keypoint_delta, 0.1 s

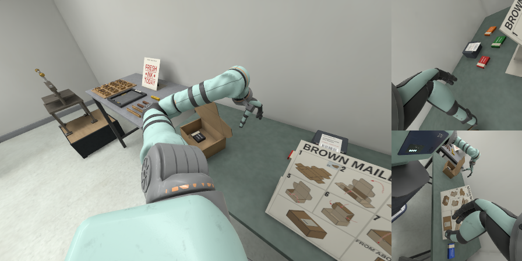R 310 232 -222, 14 99 2, -9 -1 100, 27, tips 13 20 104, 18 59 105, 3 59 105. L 182 345 444, -2 100 0, -87 -2 -50, 81, tips 13 9 104, 18 -87 105, 3 -88 105. Base. Head 78 39. Camera 604, -6 64 76, 100 10 0

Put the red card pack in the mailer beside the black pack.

R500501500500500495499500504t500500500m500500500 L552512502507501495501499504t500500500i500499500 B500500500
